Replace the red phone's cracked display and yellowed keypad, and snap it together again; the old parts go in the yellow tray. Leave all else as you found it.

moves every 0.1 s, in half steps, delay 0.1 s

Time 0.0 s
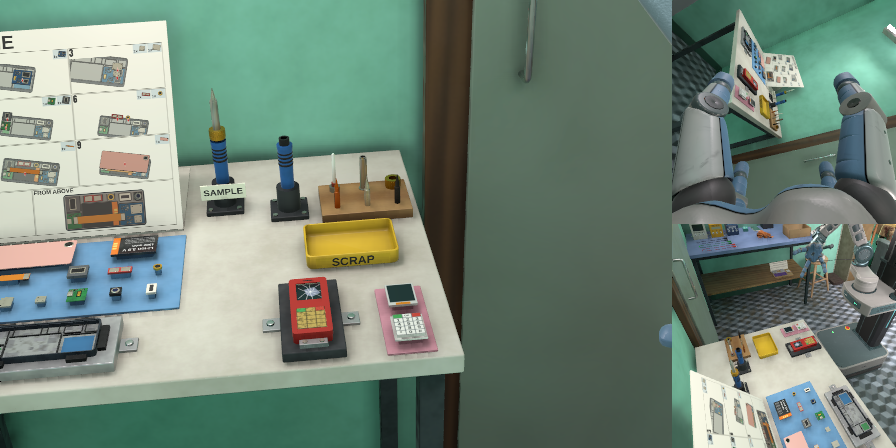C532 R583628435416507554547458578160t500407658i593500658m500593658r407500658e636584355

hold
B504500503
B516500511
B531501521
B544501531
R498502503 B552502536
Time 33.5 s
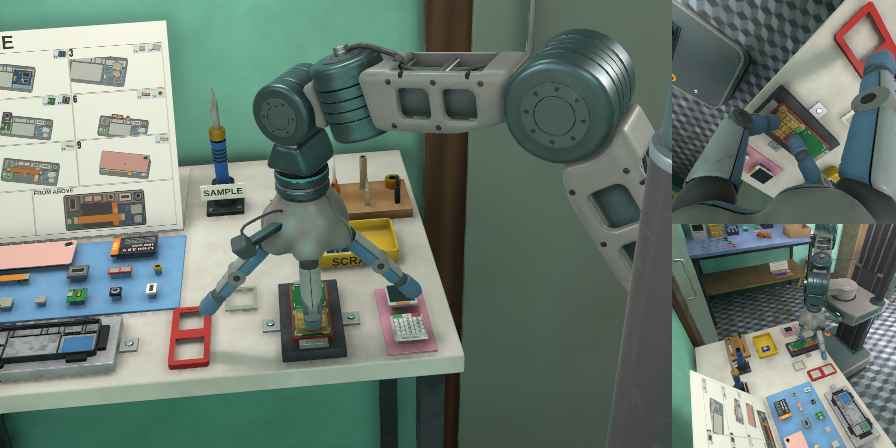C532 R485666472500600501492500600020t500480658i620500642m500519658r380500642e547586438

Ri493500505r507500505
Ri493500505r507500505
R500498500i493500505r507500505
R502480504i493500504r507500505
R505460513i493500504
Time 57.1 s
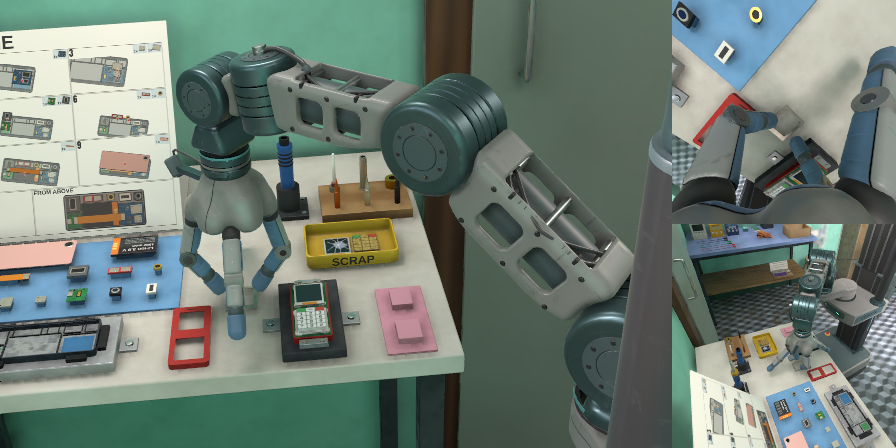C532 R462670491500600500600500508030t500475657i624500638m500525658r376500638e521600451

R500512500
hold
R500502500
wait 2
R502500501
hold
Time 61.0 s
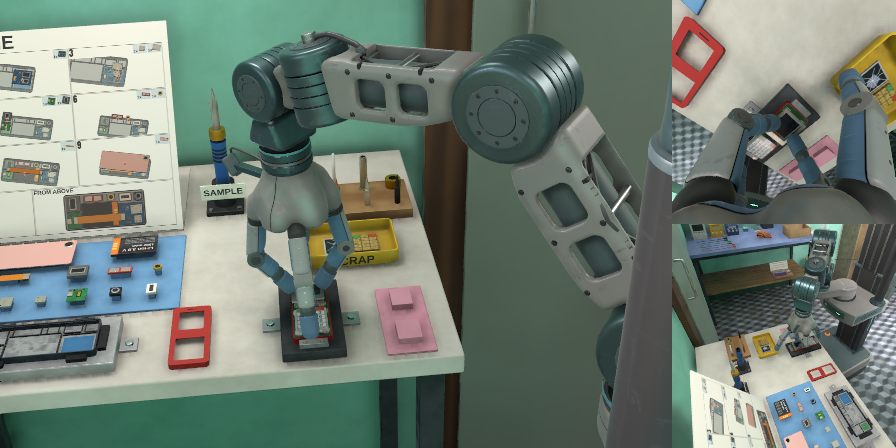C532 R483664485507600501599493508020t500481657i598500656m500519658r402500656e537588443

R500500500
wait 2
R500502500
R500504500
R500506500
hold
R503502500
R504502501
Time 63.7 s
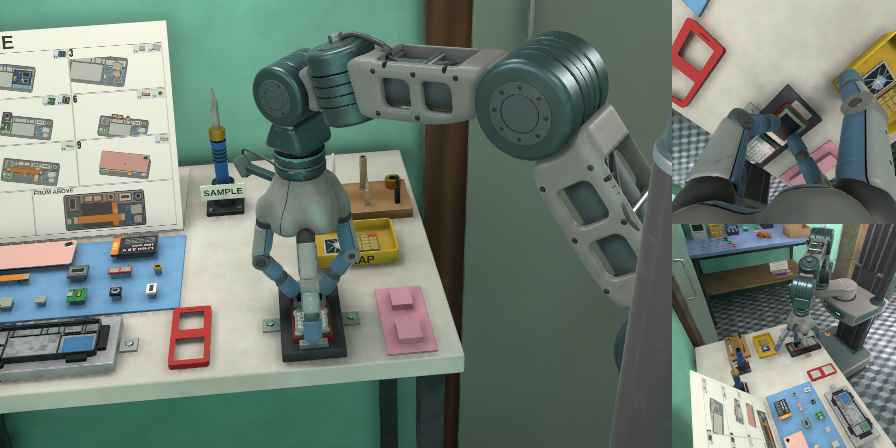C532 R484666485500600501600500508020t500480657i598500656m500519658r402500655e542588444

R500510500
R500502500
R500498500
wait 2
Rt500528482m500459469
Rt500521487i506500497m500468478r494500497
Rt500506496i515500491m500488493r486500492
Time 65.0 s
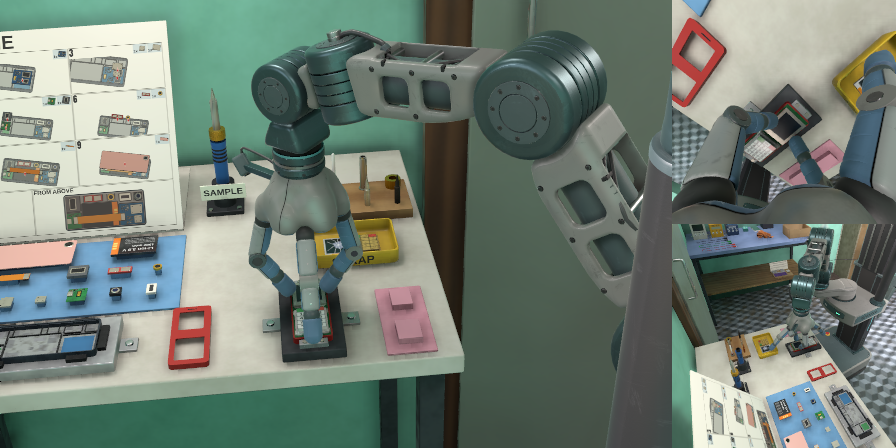C532 R484666485500600500600500508031t500475658i622500640m500525657r382500643e542588444

Rr497500497
Rm500499500r497500497
hold
Rr498500499
hold
hold
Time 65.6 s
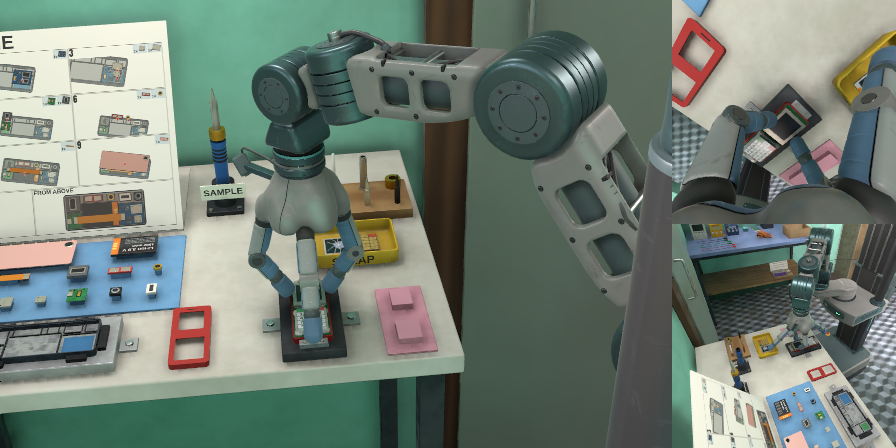C532 R484666485500600500600500508032t500474658i624500638m500526657r377500638e542588444

R492476497t500497499m500503500
R479456492
R445460481t500498500
R413482470
R393498463
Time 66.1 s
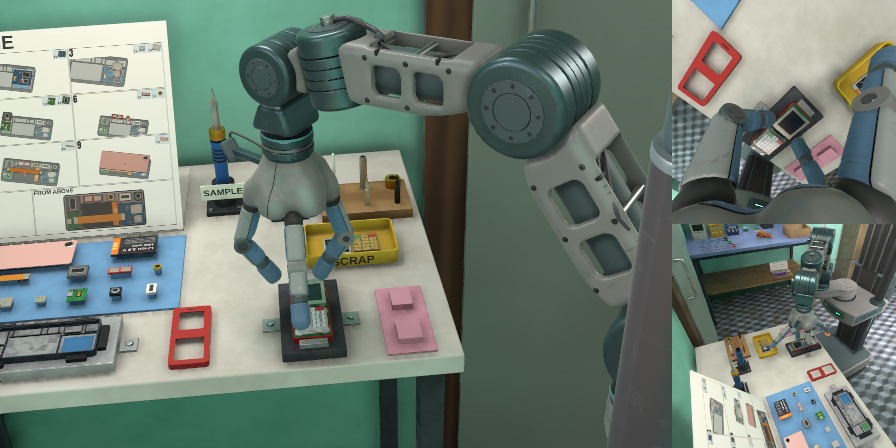C532 R479659483500600500600500508037t500472657i624500638m500528657r376500638e539588443

R392502462
R395508465
R404516469e419542494
R437530478
R473540490
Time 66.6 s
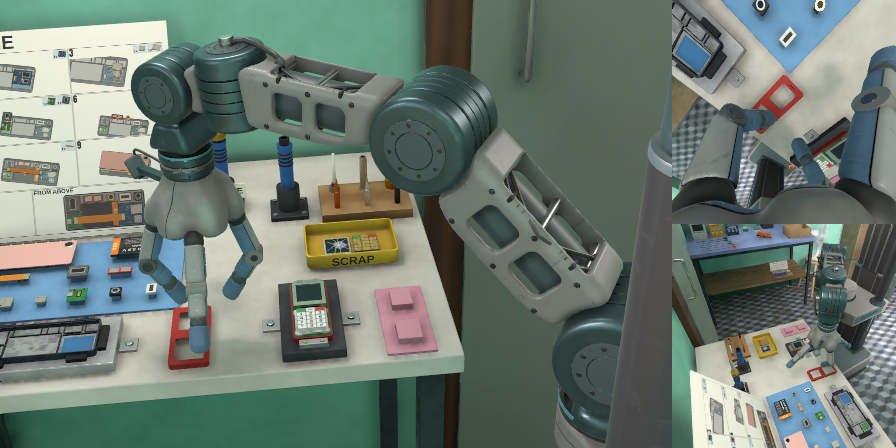C532 R452660474501600500600499508038t500472658i624500638m500528657r376500638e516596442

R494534498
R498522499
R500510500
R502504501
hold
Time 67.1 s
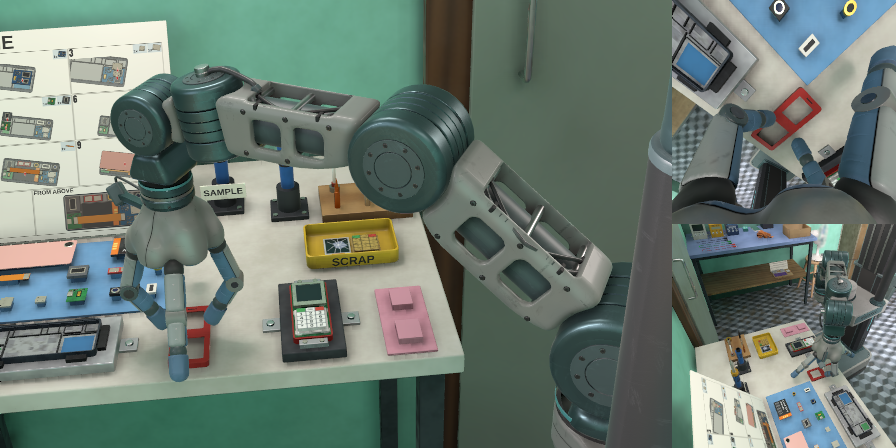C532 R448668473500600500600500508038t500472658i624500638m500528657r376500638e513599442

hold
R500500500
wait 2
R500510500
R500518500
R500518500
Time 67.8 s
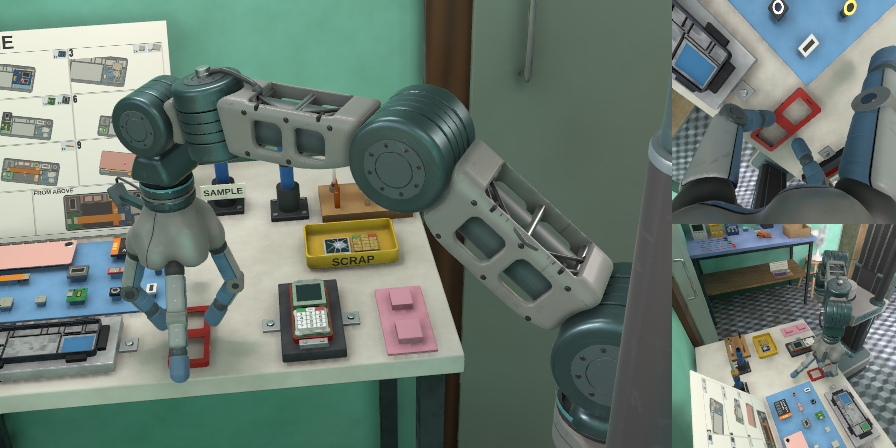C532 R448668473500600500600500508038t500472658i624500638m500528657r376500638e513599442

R501510498
R501506498
R500504500
hold
hold
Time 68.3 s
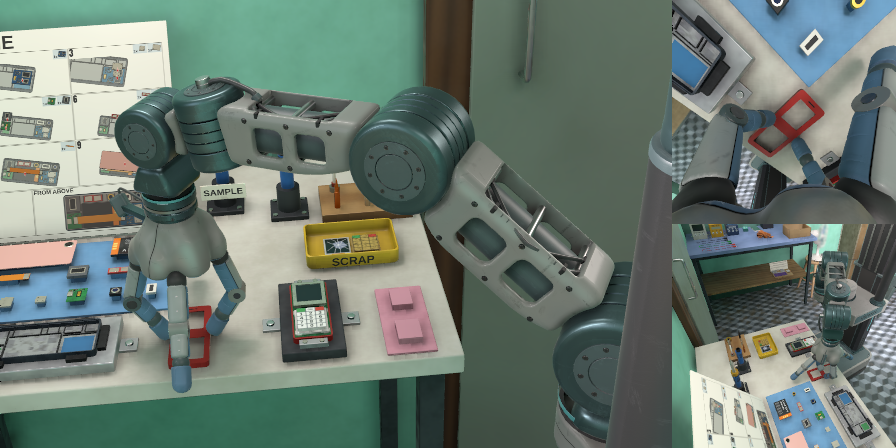C532 R448672473500600500600500508038t500472658i624500638m500528657r376500638e513600442

hold
Rt500505500m500495500
hold
Rt500505500m500495500
Rt500506500m500495500
Rt500505500m500500501
Rt500503498m500496498
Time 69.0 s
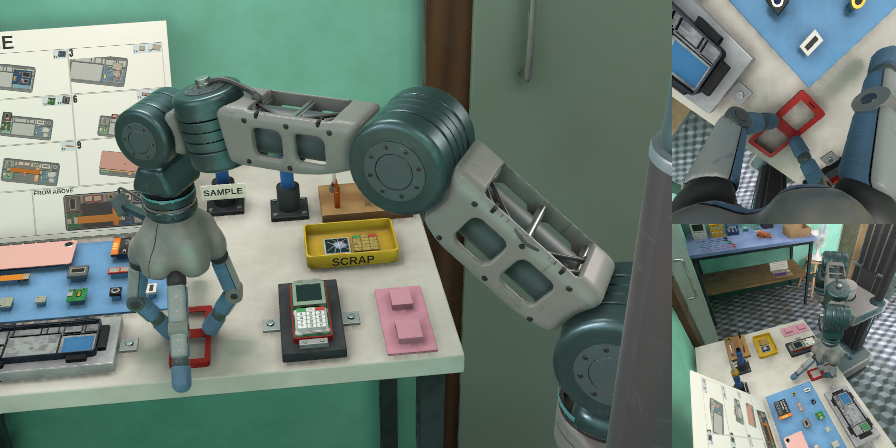C532 R448671473500600500600500508028t500477658i624500638m500524658r376500638e513600442

Rt500508496i497500503m500487494r503500502
Rt500513493i494500506m500479490r506500505
Rt500514493i493500506m500478489r507500506
Ri492500506r507500505
Ri493500505r507500505
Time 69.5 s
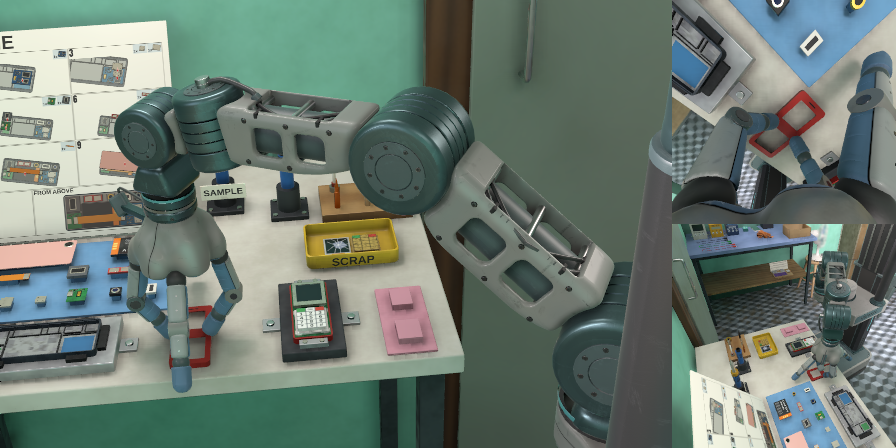C532 R448671473500600500600500508027t500478658i618500643m500524658r382500643e513600442

Ri493500505r507500505
Ri493500505r507500505
R500498500i493500505r507500505
R500478500i493500504r507500504
R503454500i495500503r507500504
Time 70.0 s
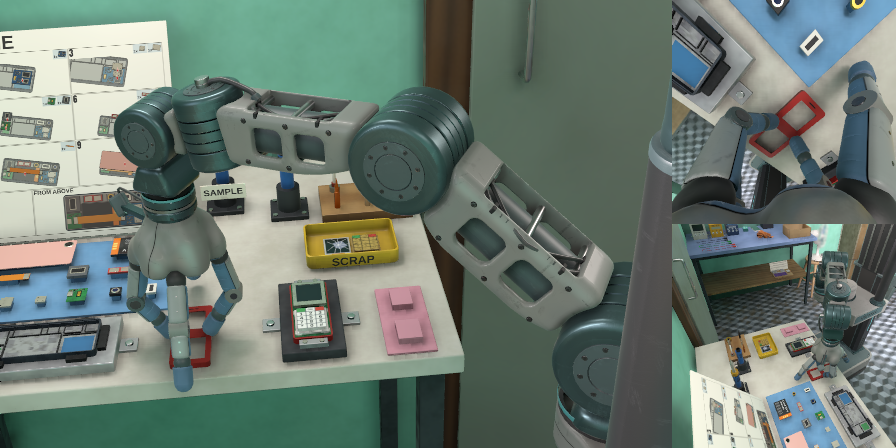C532 R448671473500600500600500508027t500478658i607500651m500524658r392500651e513600442

R518440503i496500502r507500504
R537444507i496500502r507500504
R568464511
R591484513i496500502r503500501
R606496517e591468503
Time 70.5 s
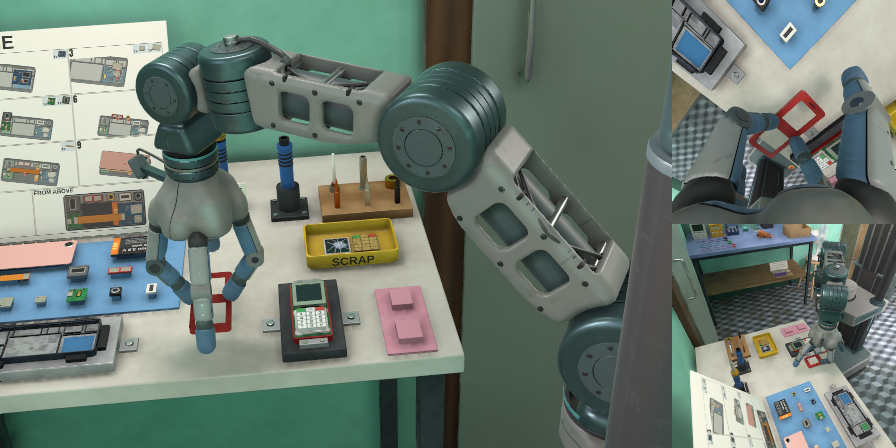C532 R458659474500600500600500508027t500478658i601500654m500524658r402500656e520594441

R603500517
R597502515
R582504512i498500501
R555514509
R528522505
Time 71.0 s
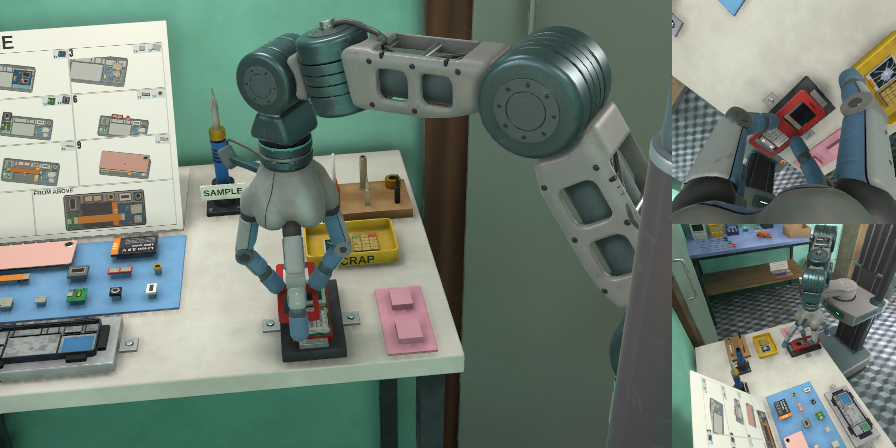C532 R482660478500600500600500508027t500478658i599500656m500524658r403500656e542586440

R509522501
R503514500
R500508500
hold
hold
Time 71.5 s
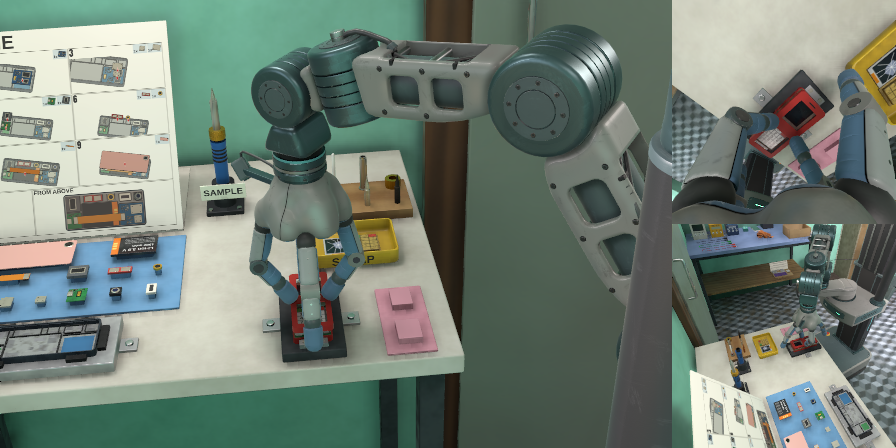C532 R484664478500600500600500508027t500478658i598500656m500524658r403500656e545586440

hold
R498502499
R498504499
R500506500
R500506500
R500506500
R500506500
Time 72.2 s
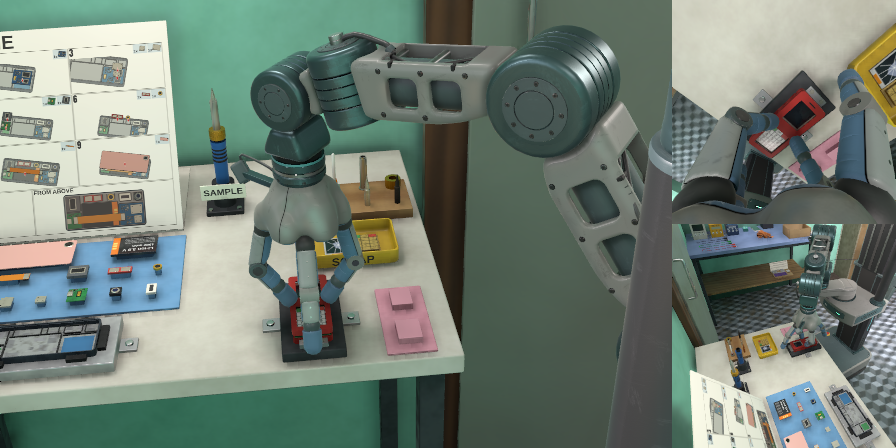C532 R484665478500600500600500508027t500478658i598500656m500524658r403500656e544586441

hold
R500502500
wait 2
R500508500t500522487i502500499m500466479r498500499
R500512500t500531479m500454465
R500518500t500532479i501500499m500453464r499500500
R500522500i499500500m500453463
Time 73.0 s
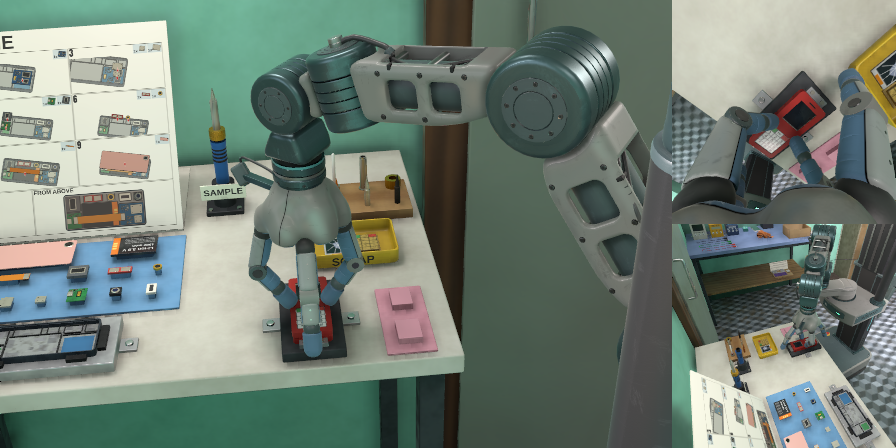C532 R484666478500600500600500508027t500478657i599500656m500524658r402500655e544586441

R500524500r501500501
R502526501
R500526500
R500524500
R500516500
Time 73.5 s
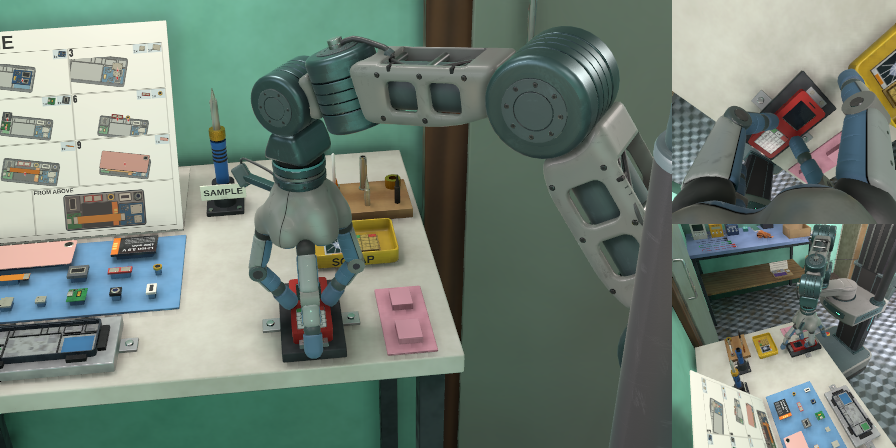C532 R484666478500600500600500508027t500477657i598500656m500524657r402500656e544586441

R500508500
R500502500
R500496500
hold
hold
Rm500454464
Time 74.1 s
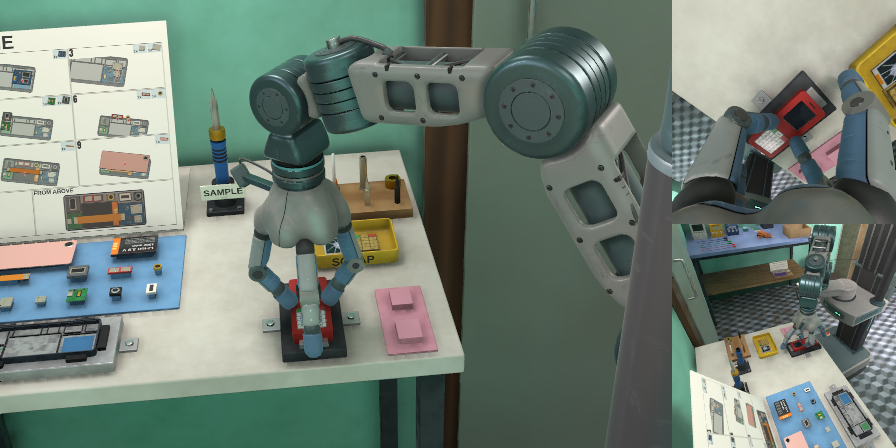C532 R484666478501600500600499508027t500477657i598500656m500524657r402500656e544586441

Rt500524486i507500497m500463476r493500496
Rt500507495i518500490m500485492r485500491
Rt500495500i520500487m500503499r479500486
Rt500493501i519500486m500506500r482500487
Rt500492502i512500490m500507501r487500490
Rt500496501m500505501r493500494
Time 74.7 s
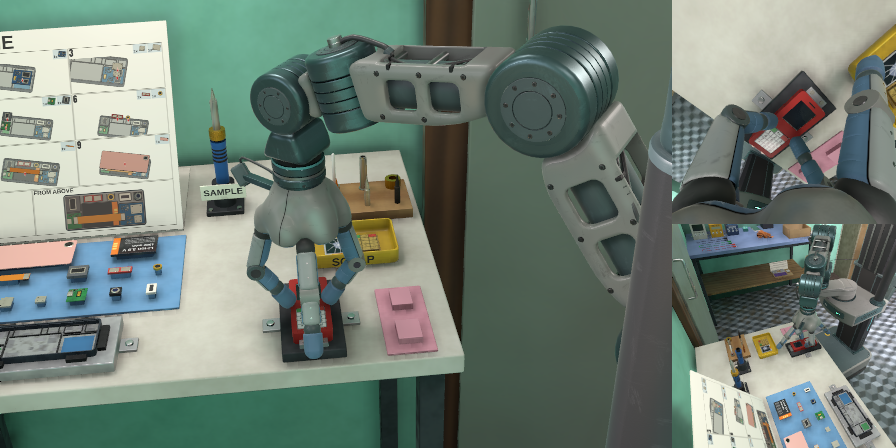C532 R484666478500600500600500508030t500476656i615500646m500525657r386500646e544586441

Rm500501500
Rt500501500
hold
R500500500
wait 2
R500474500502500501500t500488500m500512501
R501446498504500505500t500476500m500524501
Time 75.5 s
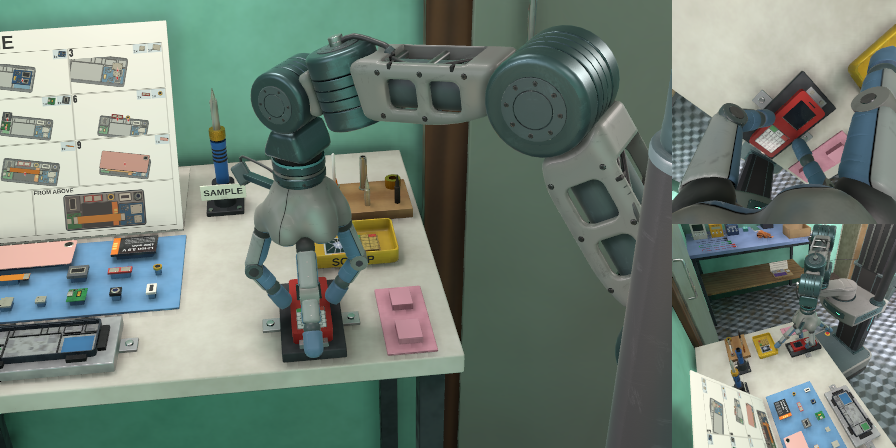C532 R484665478500600500600500508040t500471658i624500638m500530657r376500638e544586441

R501434498512500514500t500467500m500533500
R502440497521500522500
R504444498525498527500t500488499
R504448498526500529500
R504450498525500530500
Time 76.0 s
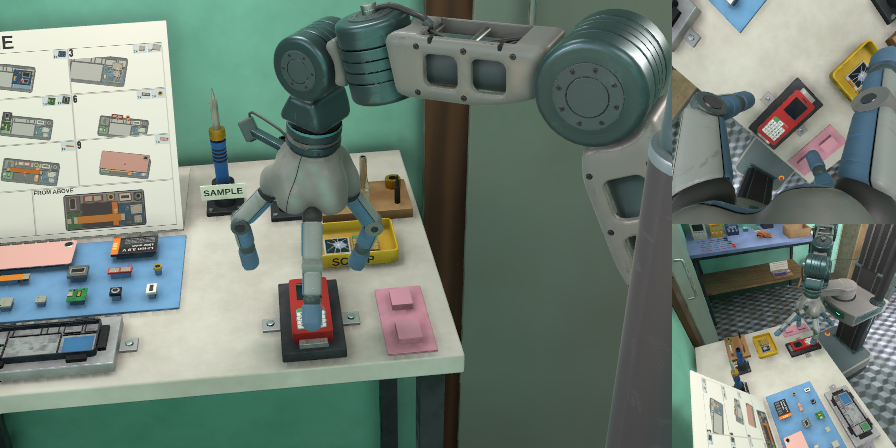C532 R484651478486598513599513509107t500436658i624500638m500562658r376500638e555580433

R502450497527500531500
R504450498527500531500
R502452497526500529500
R502452497526500529500
R502452497525500530500
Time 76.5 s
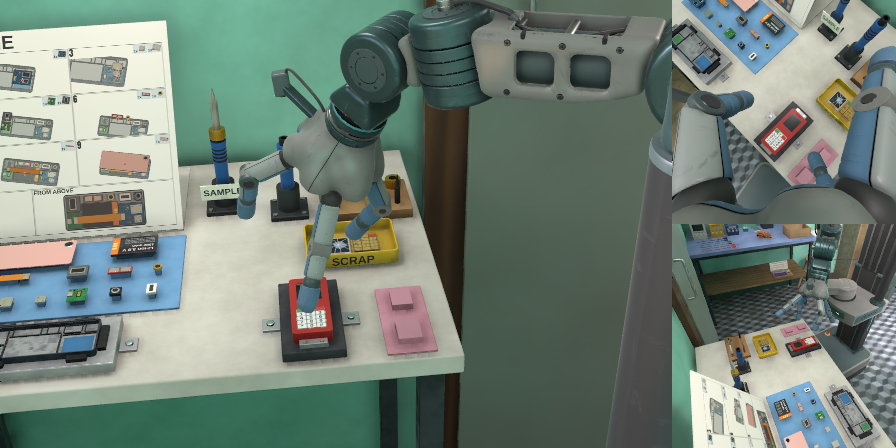C532 R484638478461585535592536515109t500436657i624500638m500564657r376500638e573575423

R502452497525500530500
R503456500525500527500
R503466500521500522500
R501476498514500515500
R498484499507500510500
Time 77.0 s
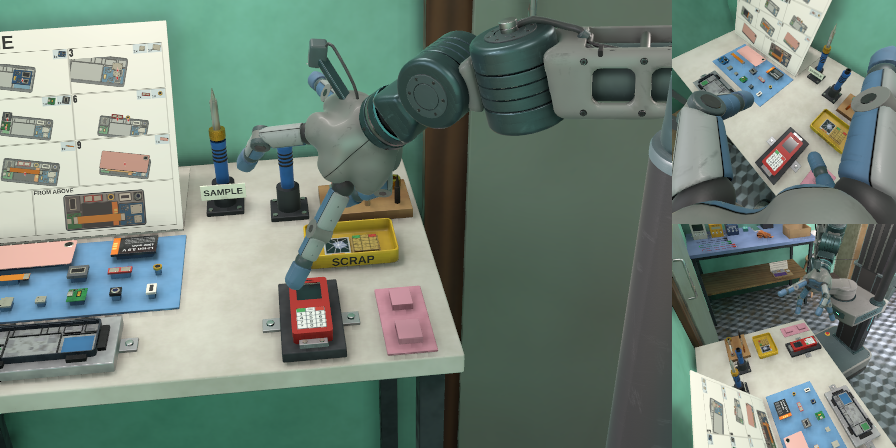C532 R484625478442563552581554525109t500436657i624500638m500564657r376500638e587574417

R499492502505500506500
R502496501
hold
hold
hold
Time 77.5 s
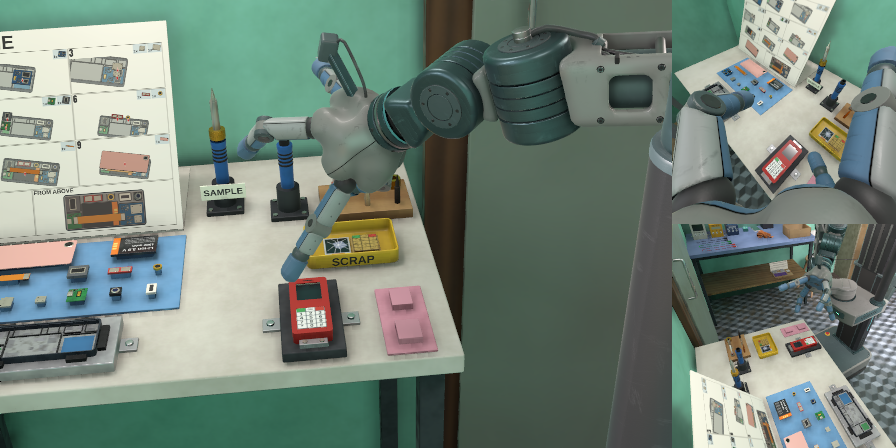C532 R484623478439557555578556528109t500436657i624500638m500564657r376500638e589574417

hold
hold
hold
hold
hold
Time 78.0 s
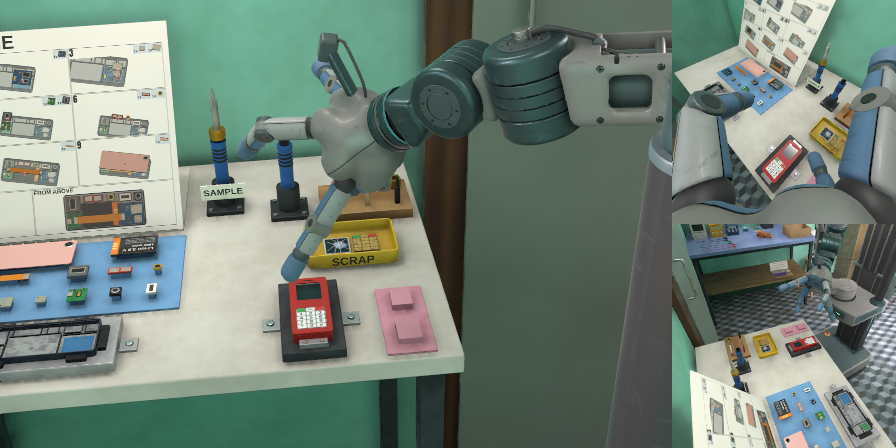C532 R484623478439558555578556528109t500436657i624500638m500564657r376500638e589574417

hold
hold
hold
hold
hold
